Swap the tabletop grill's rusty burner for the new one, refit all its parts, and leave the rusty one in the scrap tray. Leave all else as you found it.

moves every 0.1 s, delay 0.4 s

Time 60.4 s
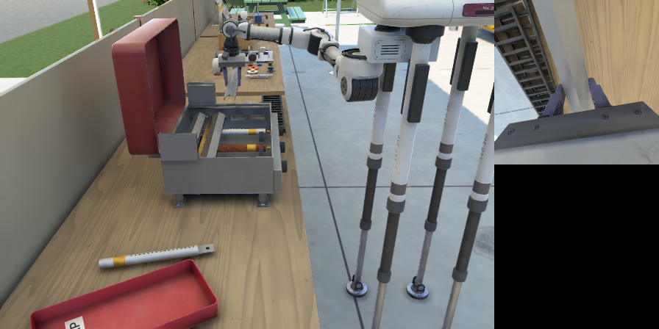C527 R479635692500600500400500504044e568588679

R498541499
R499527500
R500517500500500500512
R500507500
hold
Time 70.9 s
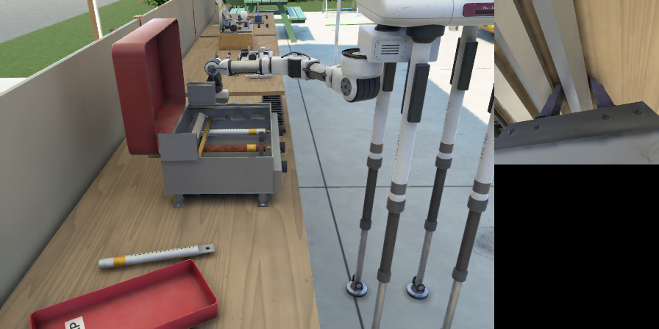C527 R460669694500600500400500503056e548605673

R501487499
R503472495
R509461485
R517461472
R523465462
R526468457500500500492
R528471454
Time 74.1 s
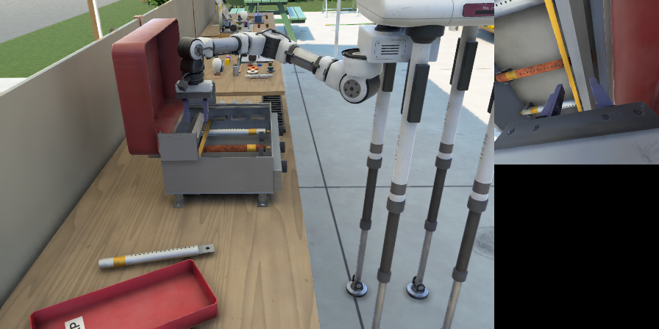C527 R454626575501600500400501504049e517577640

hold
R500512501
R500524501
R500532501
R500529500
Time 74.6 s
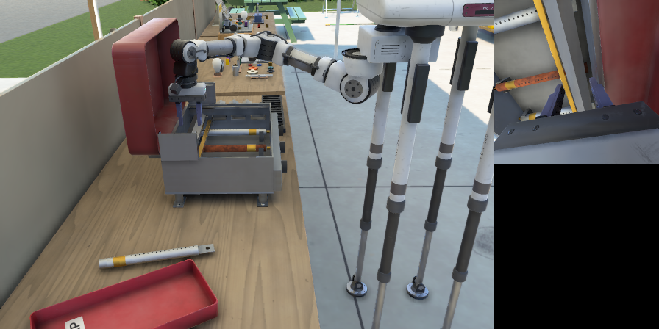C527 R450626571500600500400500504049e514577635

R500521500
R500513500
R500506500
hold
hold
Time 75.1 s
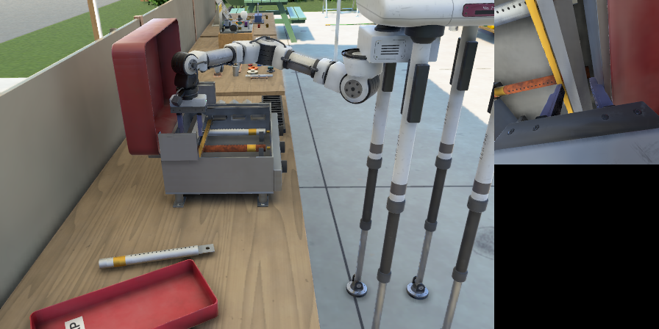C527 R450638571500600500400500504049e513583637

R500500500500500500460
R500500500500500500460
R500500500500500500460
hold
R500500500500500500460
R500500500500500500490
R500500500500500500490
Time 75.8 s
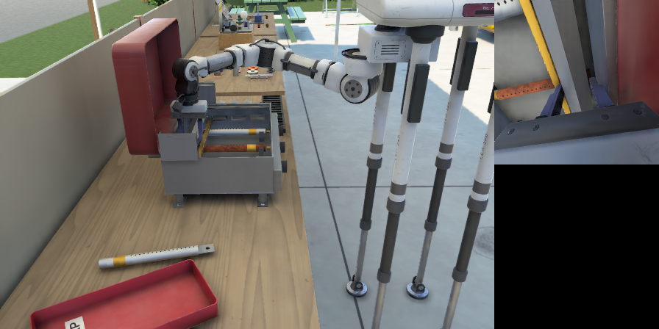C527 R450640571500600500400500504048e513584637

R500500500500500500490
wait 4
R501488500
R503477500
R514468500
R528469500
R543472499
R552477499
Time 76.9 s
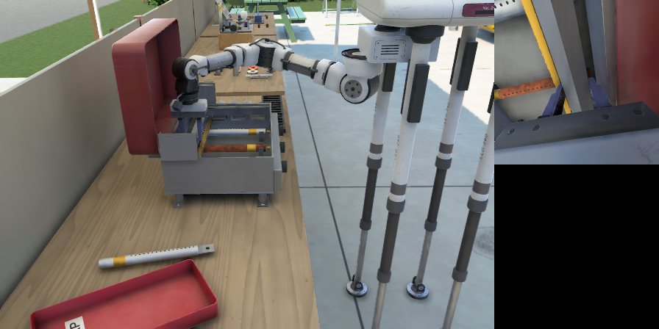C527 R450638571500600500400500504044e513584637

R554481501
R549484506
R537487519
R525491534
R513495549
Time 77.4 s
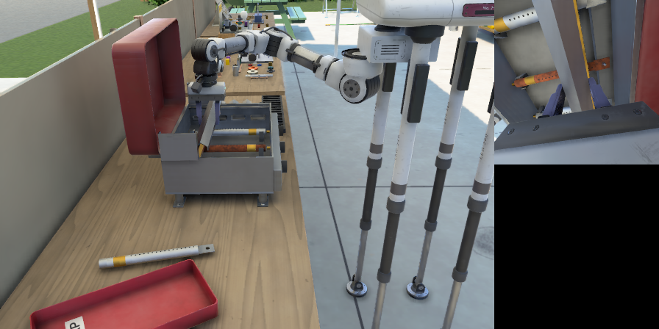C527 R468625570499600500400499504044e520575643

R505498558
R500499562
R498500562
R498500561
R498500561
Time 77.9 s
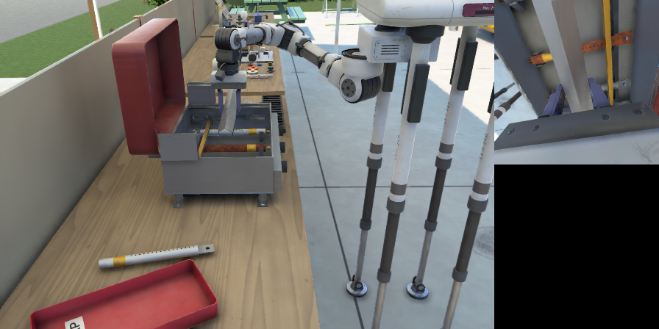C527 R483620588500600499400500504044e537574660

R498499561
R498499561
R498499560e531493511
R499500560501500500500e529490508
R499499561
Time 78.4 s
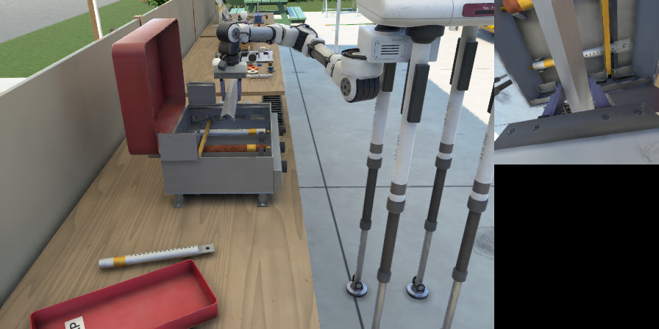C527 R482620616500600499400500503044e551578671

R498499561
R498499561
R498500560
R498500560
R496501559
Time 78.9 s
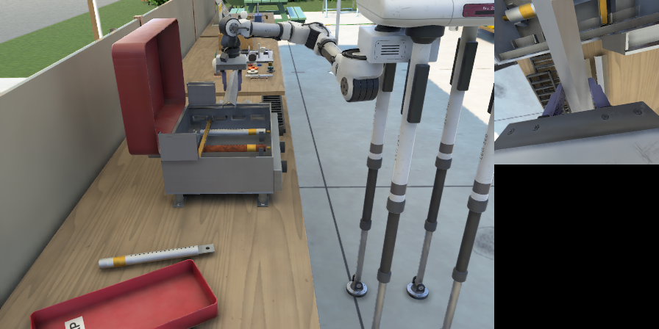C527 R482621650500600500400500503044e567579677

R491507556
R484514551
R473524540
R465531528
R459538515
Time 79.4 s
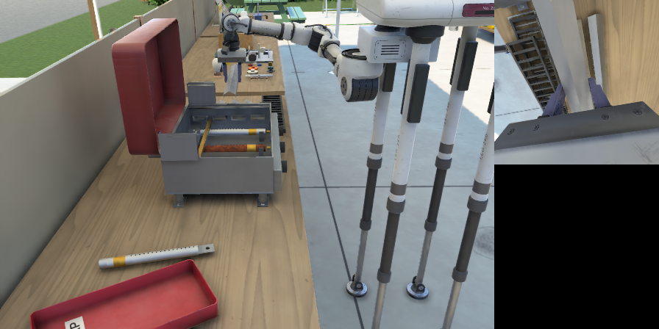C527 R480622680500600499400500503044e569582678

R457541507
R455542501
R455543499
R457545498
R462546498500501501500
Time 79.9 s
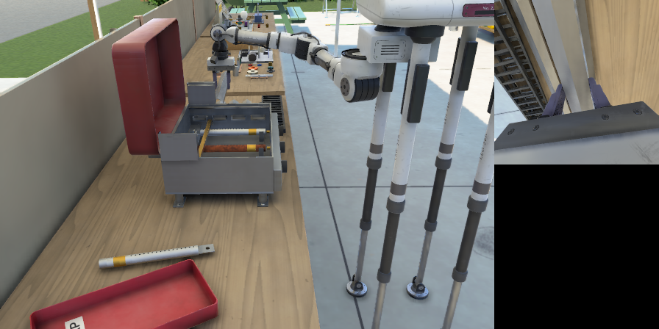C527 R464638694501600500400501503044e552590674

R473544498
R485539498
R493528499
R497517499500500500512
R498507498
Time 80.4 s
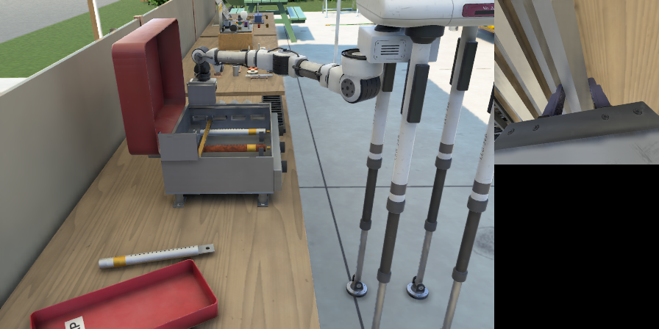C527 R446661694500600499400500504044e530601660

hold
hold
R500502500500500500500
hold
hold
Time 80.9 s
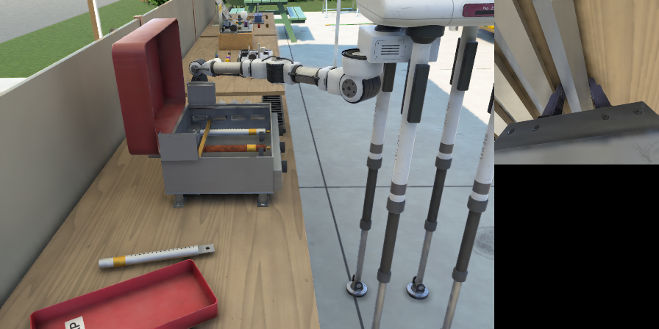C527 R444669694500600500400500504051e527605657

R501488498
R503473496
R510461486
R518460475
R526464465
R530467459500500500473
R532470457
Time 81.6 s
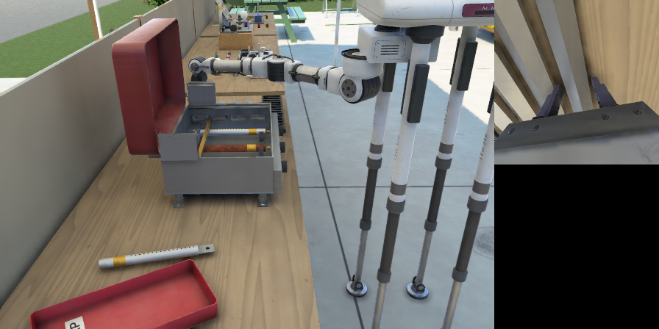C527 R445662693500600500400500504056e531601661

R531471456
R531472456
R531472456
R532472456
R532472456
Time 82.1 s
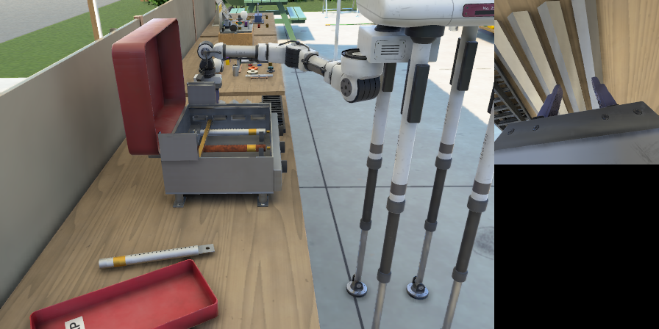C527 R458645674499600501400499504050e550592673

R531472456
R529473455
R525477451
R518482446
R506491442
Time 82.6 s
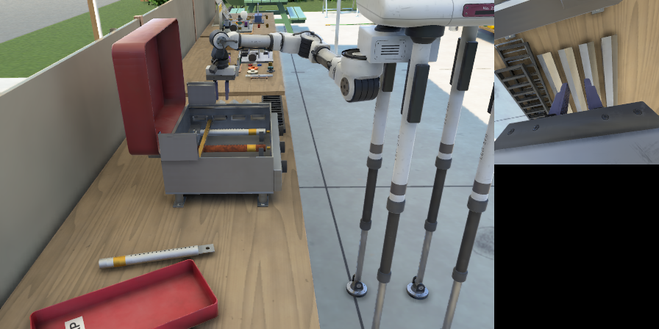C527 R472633655499600501400499504029e560585676

R495499441
R486507442
R481512444
R478514445
R477514446
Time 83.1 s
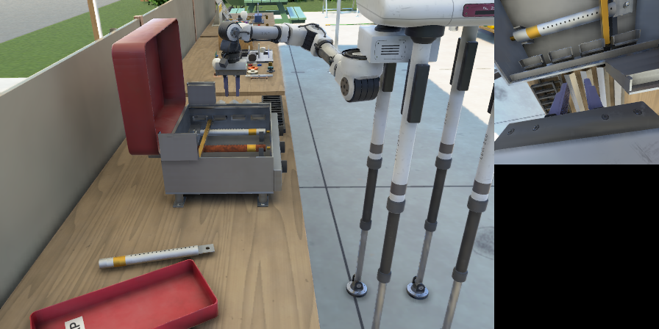C527 R482622627500600500400500504029e556577673

R478513446
R478513446
R478514446
R478514447
R481512454
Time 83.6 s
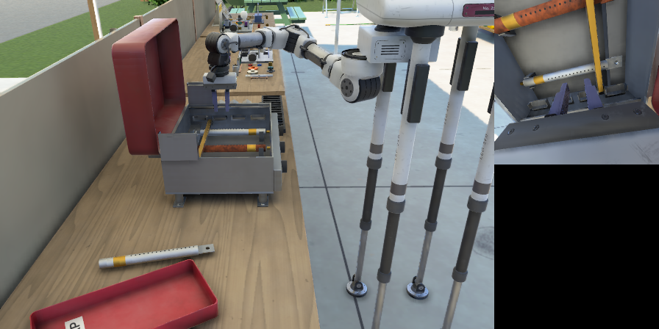C527 R472628602501600500400501504029e539577663

R486509464
R492505480
hold
hold
hold
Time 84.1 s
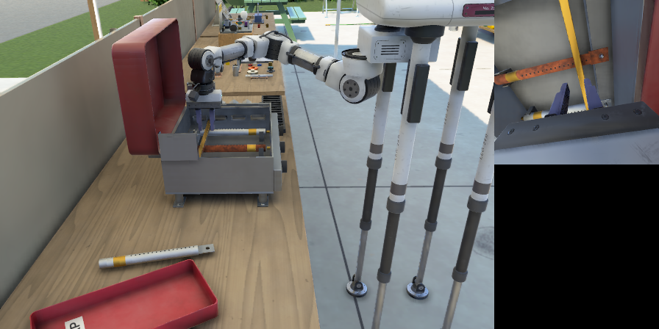C527 R461634576500600500400500504029e520579645

hold
R500512500
R500522500
R500524500
R500516500e499512503
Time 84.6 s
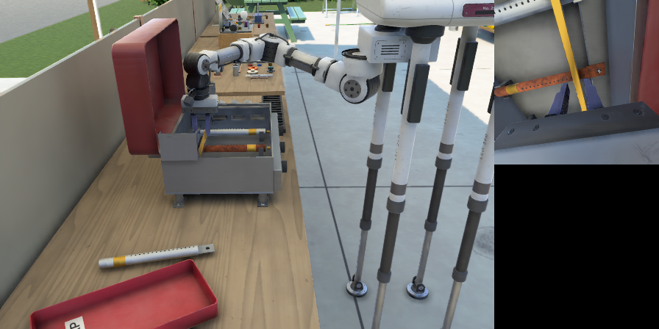C527 R459636571500600500400500504029e517580641

hold
R500502500
hold
R501500500500500500471
hold
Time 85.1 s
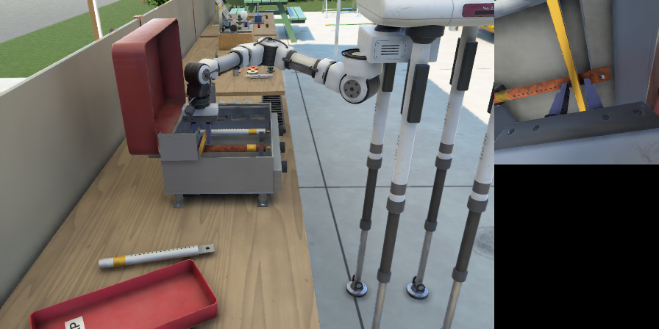C527 R459644571500600500400500504029e516585642

R500500500
hold
hold
hold
hold
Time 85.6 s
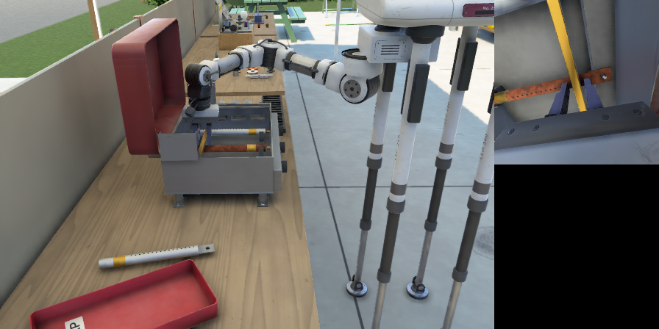C527 R460644571500600500400500504029e516585642

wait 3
R500488500
R501476500
R505464500
R512461500
R528463499
R543469499
